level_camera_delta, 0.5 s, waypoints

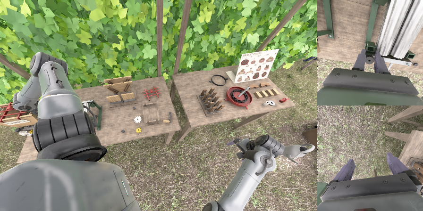R 465 680 76, 0 100 0, -54 0 84, 94. L -673 738 292, 0 100 1, 97 -1 22, 28. Base. Head 57 60. Camera 904, 0 87 50, 100 0 0

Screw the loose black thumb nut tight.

R499501498500500500500 L512500472499500501499 B500500501 E500500
